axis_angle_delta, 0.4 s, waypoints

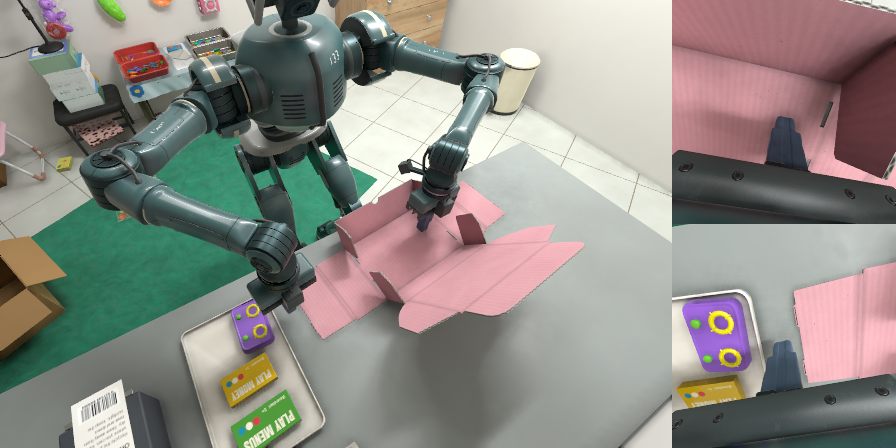R 508 -300 41, 0 0 -100, -6 100 0, 0. L 492 70 15, 1 -7 -100, -1 100 -7, 0. Base. Camera 793 -362 661, -52 32 -79, 54 84 -2

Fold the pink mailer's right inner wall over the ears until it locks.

right position: 0.1 0.0 -1.1; rotation: 0.16 0.98 -0.15 0.1
left position: -0.1 -0.1 -1.3; rotation: -0.21 0.97 -0.15 0.6
base: 0.0 0.0 0.0
